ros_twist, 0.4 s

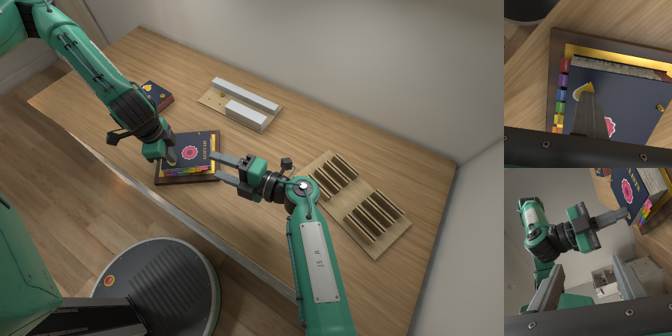R 475 -73 170, -32 94 -9, -12 -14 -98, 60. L 428 103 64, 8 -6 -99, 66 75 1, 0. Base. Camera 344 -337 659, 33 36 -87, 70 -71 -3

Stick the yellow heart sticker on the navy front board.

right_twist: {linear: {x: 0.000, y: 0.000, z: 0.000}, angular: {x: 0.00, y: 0.00, z: 0.00}}
right_gripper: {position: 0.060}
left_twist: {linear: {x: 0.000, y: -0.001, z: 0.009}, angular: {x: 0.00, y: 0.00, z: 0.00}}
left_gripper: {position: 0.000}
cmd_vel: {linear: {x: 0.000, y: 0.000}, angular: {z: 0.000}}
